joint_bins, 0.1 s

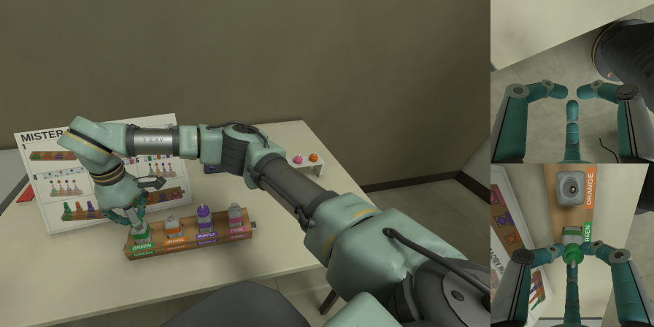R joints 83 6 -78 80 -143 125 80, 521 26 119, 1 0 -100, -62 78 -1, 25, tips 0 -20 146, 19 11 146, -18 10 146. L joints 94 59 -76 122 -126 130 -83, 398 288 206, 0 0 -100, -19 -98 0, 15, tips 0 16 132, 14 -8 132, -14 -8 132. Torso joints 289. Base. Camera 99 -42 574, 66 -40 -64, -52 -86 0

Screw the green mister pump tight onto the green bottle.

125 127 133 128 119 135 164 19 128 128 128 128 128 128 128 128 128 128 128 128 128 128 128 128 28 128 128 128 128 128 128 128 128 128 128 128 128 128
